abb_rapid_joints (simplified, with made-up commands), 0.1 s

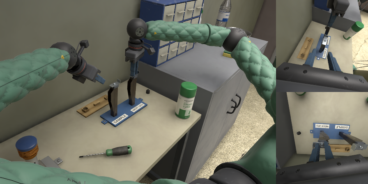R joints 107 26 -89 99 -74 95 -139, 736 24 198, 0 0 -100, -53 85 0, 16. L joints -27 121 36 120 -37 40 -38, 677 239 246, 27 -67 -69, -93 -38 0, 38. Torso joints 485. Camera -11 545 674, 68 -50 -54, -56 -83 7
T_ROB_R: MoveAbsJ [106.8,25.8,-89.5,98.7,-74.1,95.2,-138.7], v10, fine, tool0;
T_ROB_R: g_MoveTo 16.4;
T_ROB_L: MoveAbsJ [-26.9,121.0,35.6,119.7,-37.0,40.2,-38.3], v10, fine, tool0;
T_ROB_L: g_MoveTo 38.0;
Set_torso [485.2];

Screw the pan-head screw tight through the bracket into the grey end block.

T_ROB_R: MoveAbsJ [106.9,25.8,-89.5,98.6,-74.1,95.1,-138.3], v10, fine, tool0;
T_ROB_R: g_MoveTo 3.4;
